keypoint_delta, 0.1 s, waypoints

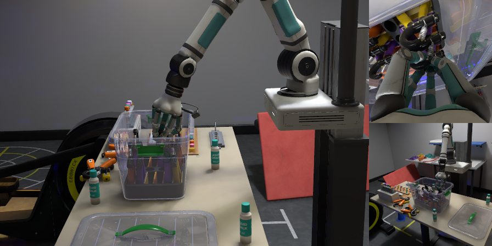R -104 515 1763, -36 93 -4, -89 -35 -28, 14, tips 0 -26 146, 6 -4 146, 8 8 149, -4 7 151, -7 -5 149. Base. Camera 718, -1 26 97, 100 3 0

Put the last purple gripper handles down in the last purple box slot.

R499510500490496496513505504t500502499i497503497m493493494r505492494l507505496 B500499500
